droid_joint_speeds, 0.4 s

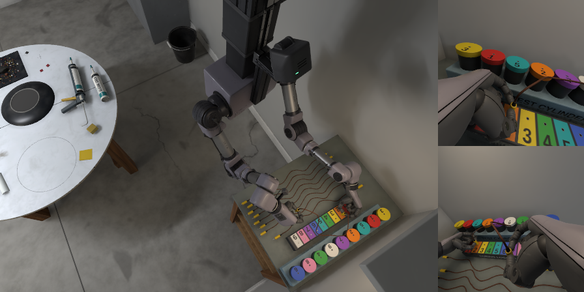R joints 29 -3 120 22 -103 47, 562 -146 206, 9 71 -70, 96 -25 -12, 0, tips 15 36 108, 22 57 109, 5 45 63, -12 43 56, -28 40 51. L joints 38 -12 69 12 -60 39, 719 61 56, 16 -71 -69, -94 -31 11, 0, tips 15 -36 108, 22 -57 110, 5 -45 63, -12 -43 55, -28 -40 51. Torso joints 513. Base. Camera 503 -517 1367, -30 23 -92, 62 79 -1

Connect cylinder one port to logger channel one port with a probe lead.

[0.00, 0.00, 0.01, 0.00, 0.00, 0.00, 1.00, 0.000, 0.000, 0.000, 0.000, 0.000, 0.000, 0.000, 0.000, 0.000, 0.000, 0.000, 0.000, 0.000, 0.000, 0.000, -0.02, 0.00, 0.00, 0.01, 0.02, -0.01, 1.00, 0.000, 0.000, 0.000, 0.000, 0.000, 0.000, 0.000, 0.000, 0.000, 0.000, 0.000, 0.000, 0.000, 0.000, 0.000, 0.000, 0.000, 0.000, 0.000]
